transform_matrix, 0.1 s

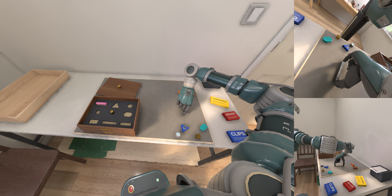R 407 -327 27, 0 0 -100, -84 54 0, 46, tips 16 5 125, 15 89 126, 6 43 71, -10 40 62, -21 39 57. Base. Head -14 49. Camera 128 -24 521, 64 -16 -76, -25 -97 0
matrix: -0.545 -0.839 0.002 0.407 -0.839 0.545 0.001 -0.327 -0.002 -0.001 -1.000 0.027; gripper: 0.046; thumb: 0.016 0.005 0.125; index: 0.015 0.089 0.126; middle: 0.006 0.043 0.071; ring: -0.010 0.040 0.062; little: -0.021 0.039 0.057
base: 0.000 0.000 0.000
head: -0.251 0.853

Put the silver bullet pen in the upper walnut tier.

gripper: 0.031; thumb: 0.016 0.024 0.124; index: 0.016 0.070 0.124; middle: 0.006 0.043 0.067; ring: -0.010 0.040 0.059; little: -0.020 0.039 0.055
head: -0.249 0.853
